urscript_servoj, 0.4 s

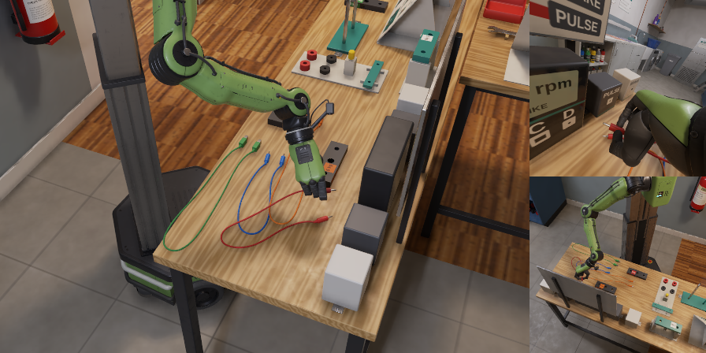R joints -27 48 89 -66 132, 272 -579 67, 27 -14 -95, -26 -96 6, 0, tips 18 35 106, 19 56 107, 6 45 62, -10 43 55. Torso joints 865. Base. Camera -129 -1412 1042, 21 67 -71, 95 -30 0
servoj([-0.4720, 0.8366, 1.5476, -1.1604, 2.2980])
rq_move(254)
set_thumb([0.018, 0.035, 0.106])
set_index([0.019, 0.056, 0.107])
set_middle([0.006, 0.045, 0.062])
set_ring([-0.010, 0.043, 0.055])
set_torso([0.865])
set_base([0.000, 0.000, 0.0000])

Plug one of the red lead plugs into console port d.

servoj([-0.2827, 0.7255, 1.4873, -1.4242, 2.3498])
rq_move(255)
set_thumb([0.019, 0.042, 0.102])
set_index([0.020, 0.049, 0.104])
set_middle([0.006, 0.044, 0.063])
set_base([0.000, 0.000, 0.0002])
